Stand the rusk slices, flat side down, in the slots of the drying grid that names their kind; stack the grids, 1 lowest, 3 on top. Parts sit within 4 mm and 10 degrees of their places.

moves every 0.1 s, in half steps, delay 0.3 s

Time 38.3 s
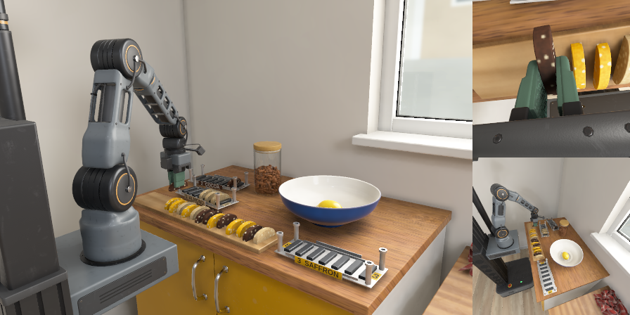C514 R451600553499600499576500435013e430497487

R575500583
R573502584502496500500
R573502582
R575506581502496498500
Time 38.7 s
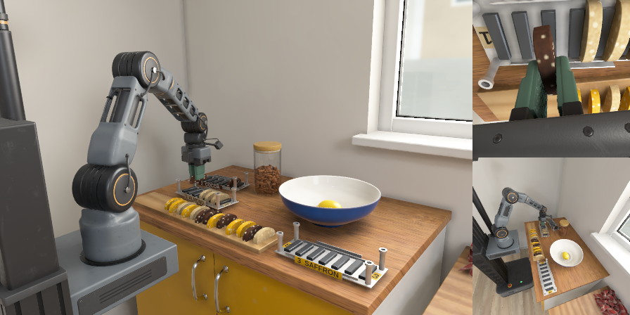C514 R467599569500600499578500437013e438504501

R571510580
R558520566500498498500
R542530549500498500500
R523540525
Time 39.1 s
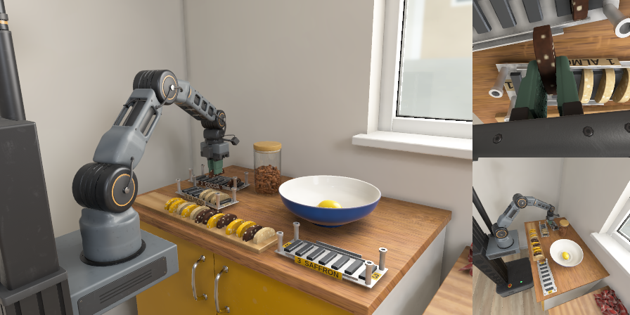C514 R482600586500600500579500439013e447516514

R508542510
R500528500
hold
R500500500
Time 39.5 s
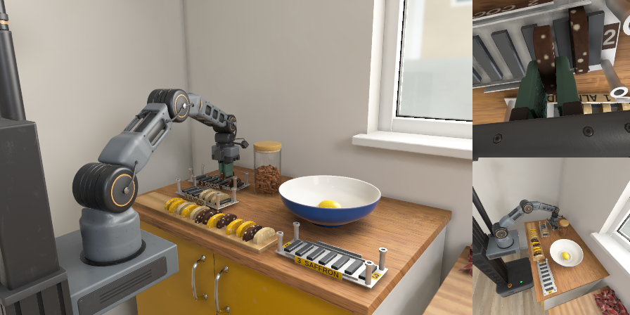C514 R490607595500600499580500440013e453530523

hold
R500502500500498500500
R500510500
R500516500502498500500
R502516500
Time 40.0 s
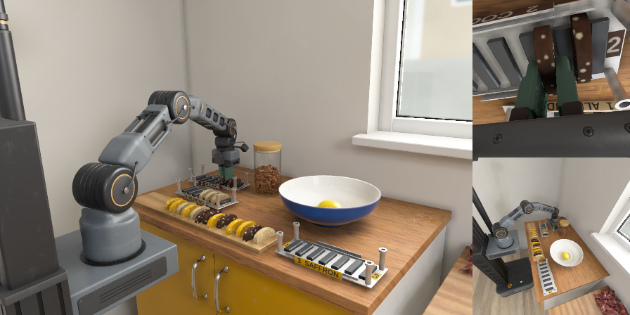C514 R490609595500600500580500440013e453531523

R502510498502500500510
R500504500500500500506
hold
hold
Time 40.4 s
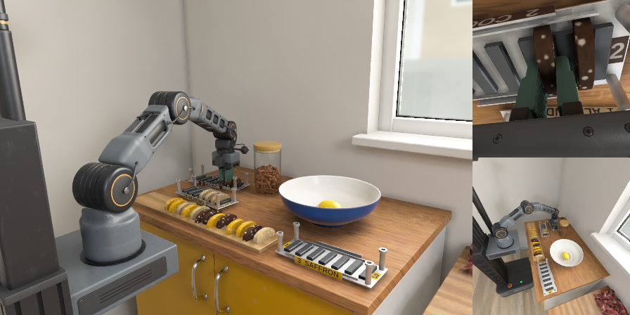C514 R490611595500600501581500441013e454532524

hold
hold
hold
hold
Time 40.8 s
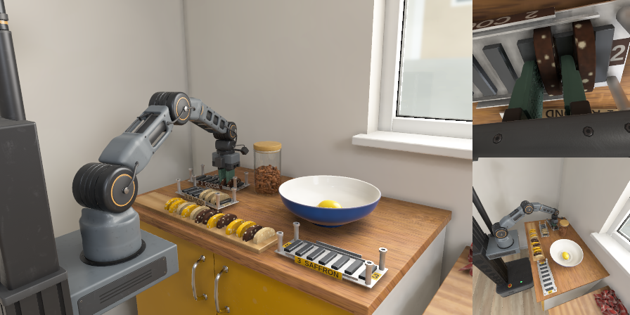C514 R490612595500600501581500441021e454532524

R500476498
R496452494
R479440473
R460446445500502500500
R445460424
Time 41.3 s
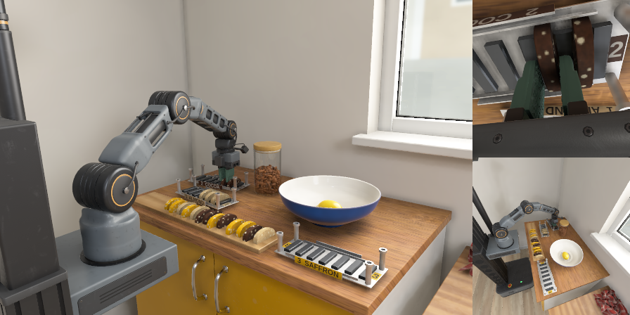C514 R490609595500600501581500441019e453531524

R439478416500502500500
R435494412
R435500412498502500500
R435500412
